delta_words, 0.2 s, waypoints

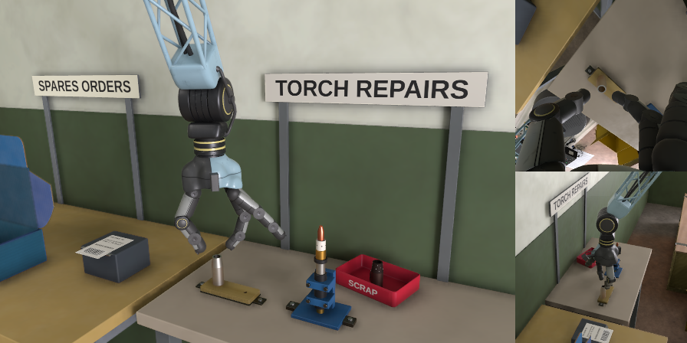R -93 349 806, 1 100 -1, 98 0 20, 38, tips 0 -31 176, 30 123 159, 0 30 178, -30 124 157. Camera 456, -1 25 97, 100 3 0

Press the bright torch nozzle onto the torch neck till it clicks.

R right 1 down 12 away 1 open 1t500500500i500503498m500500500r500500500
